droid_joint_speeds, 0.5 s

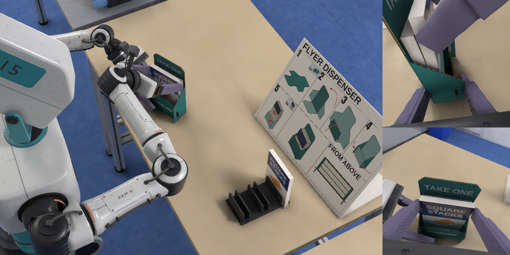R joints 85 -8 -81 95 -141 84 71, 483 209 150, 66 37 -65, 49 -87 0, 104. L joints 6 59 -6 111 -85 61 -44, 471 239 25, 40 -68 -62, -86 -50 0, 58. Torso joints 317. Base. Camera 99 -971 1573, 22 55 -80, 92 -39 -1

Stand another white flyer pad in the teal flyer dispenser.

[-0.05, 0.01, -0.05, 0.01, -0.05, -0.03, 0.03, 0.06, 0.00, 0.00, 0.00, 0.00, 0.00, 0.00, 0.00, 0.58, 0.000, 0.000, 0.000, 0.000]
